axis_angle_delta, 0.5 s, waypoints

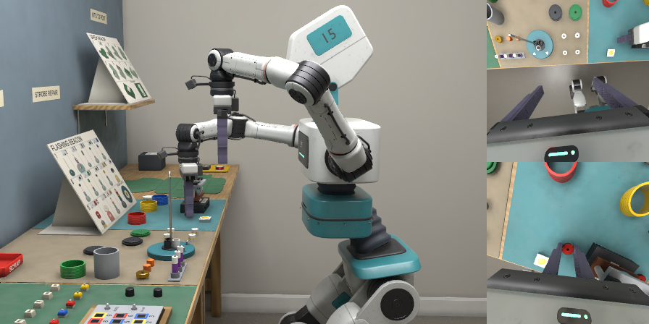R 503 -80 17, 0 0 -100, 14 -99 0, 28. L 397 193 242, 0 0 -100, 0 -100 0, 128. Base. Camera 414 1798 476, -5 -99 -15, -100 5 0

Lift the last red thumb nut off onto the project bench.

right position: 0.0 0.0 -0.2; rotation: 0.15 -0.12 0.98 0.3; gripper: 4.1
left position: -0.1 0.0 0.0; rotation: 0.57 -0.81 -0.09 0.1
base: 0.0 0.0 0.0
